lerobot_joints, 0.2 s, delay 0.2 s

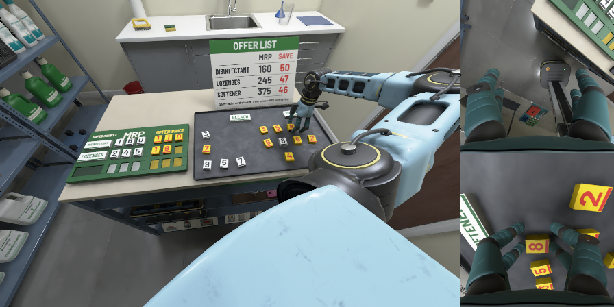R joints 58 104 -80 89 -82 69 25, 309 -611 25, 0 1 -100, -76 65 1, 37, tips 19 -27 131, 19 27 131, -19 27 131, -19 -27 131. L joints 133 52 -116 94 -64 97 -52, 472 271 277, 0 0 -100, 0 -100 0, 112, tips 19 66 131, 19 -66 131, -19 -66 131, -19 66 131. Torso joints 718. Base. Head -40 54. Camera 108 -48 528, 45 -37 -81, -64 -77 0
{"right_j1.pos": 58.0, "right_j2.pos": 103.9, "right_j3.pos": -80.0, "right_j4.pos": 89.2, "right_j5.pos": -81.6, "right_j6.pos": 69.2, "right_j7.pos": 25.2, "right_grip.pos": 33, "right_thumb_x.pos": 18.6, "right_thumb_y.pos": -26.6, "right_thumb_z.pos": 131.2, "right_index_x.pos": 18.6, "right_index_y.pos": 26.8, "right_index_z.pos": 130.9, "right_middle_x.pos": -18.6, "right_middle_y.pos": 27.2, "right_middle_z.pos": 131.1, "right_ring_x.pos": -18.6, "right_ring_y.pos": -27.4, "right_ring_z.pos": 131.1, "left_j1.pos": 133.2, "left_j2.pos": 51.7, "left_j3.pos": -116.5, "left_j4.pos": 93.7, "left_j5.pos": -64.0, "left_j6.pos": 97.4, "left_j7.pos": -52.4, "left_grip.pos": 100, "left_thumb_x.pos": 18.6, "left_thumb_y.pos": 66.1, "left_thumb_z.pos": 131.0, "left_index_x.pos": 18.6, "left_index_y.pos": -66.1, "left_index_z.pos": 131.0, "left_middle_x.pos": -18.6, "left_middle_y.pos": -66.1, "left_middle_z.pos": 131.0, "left_ring_x.pos": -18.6, "left_ring_y.pos": 66.1, "left_ring_z.pos": 131.0, "t1.pos": 718.2, "forward.pos": 0.0, "left.pos": 0.0, "turn_left.pos": 0.0, "pan.pos": -40.0, "tilt.pos": 54.3}

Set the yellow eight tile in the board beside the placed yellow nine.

{"right_j1.pos": 58.7, "right_j2.pos": 105.1, "right_j3.pos": -77.9, "right_j4.pos": 90.5, "right_j5.pos": -81.7, "right_j6.pos": 71.9, "right_j7.pos": 25.7, "right_grip.pos": 31, "right_thumb_x.pos": 18.6, "right_thumb_y.pos": -25.6, "right_thumb_z.pos": 130.8, "right_index_x.pos": 18.6, "right_index_y.pos": 25.8, "right_index_z.pos": 130.4, "right_middle_x.pos": -18.6, "right_middle_y.pos": 25.3, "right_middle_z.pos": 130.9, "right_ring_x.pos": -18.6, "right_ring_y.pos": -25.6, "right_ring_z.pos": 130.9, "left_j1.pos": 133.2, "left_j2.pos": 51.7, "left_j3.pos": -116.5, "left_j4.pos": 93.8, "left_j5.pos": -64.0, "left_j6.pos": 97.4, "left_j7.pos": -52.4, "left_grip.pos": 100, "left_thumb_x.pos": 18.6, "left_thumb_y.pos": 66.1, "left_thumb_z.pos": 131.0, "left_index_x.pos": 18.6, "left_index_y.pos": -66.1, "left_index_z.pos": 131.0, "left_middle_x.pos": -18.6, "left_middle_y.pos": -66.1, "left_middle_z.pos": 131.0, "left_ring_x.pos": -18.6, "left_ring_y.pos": 66.1, "left_ring_z.pos": 131.0, "t1.pos": 718.2, "forward.pos": 0.0, "left.pos": 0.1, "turn_left.pos": 0.0, "pan.pos": -39.9, "tilt.pos": 54.3}
